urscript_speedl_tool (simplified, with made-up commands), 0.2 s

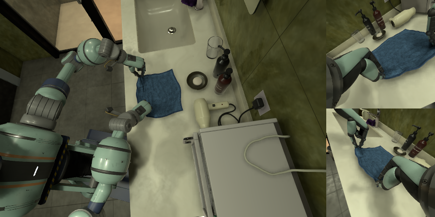R -182 733 246, -17 97 18, 72 0 69, 0, tips 17 39 123, 17 56 124, 6 45 63, -10 43 55. L -198 728 438, 1 100 -10, -100 0 -10, 0, tips 14 -35 125, 18 -51 125, 6 -45 63, -10 -42 56. Camera 774, -10 94 32, 99 11 0

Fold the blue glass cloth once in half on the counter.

right: speedl(in_tool([-0.003, 0.005, -0.009, -0.03, -0.01, -0.01]), a=5)
right: rq_move(255)
right: set_thumb([0.000, 0.000, 0.000])
right: set_index([0.000, 0.000, 0.000])
right: set_middle([0.000, 0.000, 0.000])
right: set_ring([0.000, 0.000, 0.000])
left: speedl(in_tool([-0.001, -0.004, -0.006, 0.00, 0.00, 0.00]), a=5)
left: rq_move(255)
left: set_thumb([0.000, 0.000, 0.000])
left: set_index([0.000, 0.000, 0.000])
left: set_middle([0.000, 0.000, 0.000])
left: set_ring([0.000, -0.004, -0.005])
